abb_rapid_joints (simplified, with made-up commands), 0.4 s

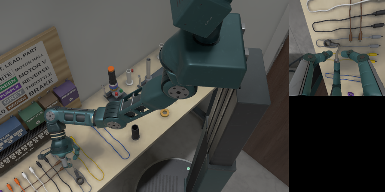R joints 2 33 53 48 -102 80, 514 84 114, -12 15 -98, 22 -96 -17, 28, tips 0 -22 152, 19 11 152, -19 11 152. Torso joints 811. Base. Camera 126 556 1338, 6 -57 -82, -99 -10 -1
MoveAbsJ [2.3,33.5,52.7,47.8,-102.5,80.0], v10, fine, tool0;
g_MoveTo 27.6;
Set_thumb [0.0,-22.4,152.1];
Set_index [18.8,10.8,151.9];
Set_middle [-19.2,11.1,152.5];
Set_torso [811.0];
Set_base [0.0,0.0,0.0];

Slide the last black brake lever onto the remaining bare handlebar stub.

MoveAbsJ [2.1,33.6,50.7,47.5,-100.9,78.6], v30, fine, tool0;
g_MoveTo 15.9;
Set_thumb [0.0,-15.9,152.2];
Set_index [14.3,8.0,152.0];
Set_middle [-12.7,6.9,152.5];
Set_base [-0.1,0.0,0.0];
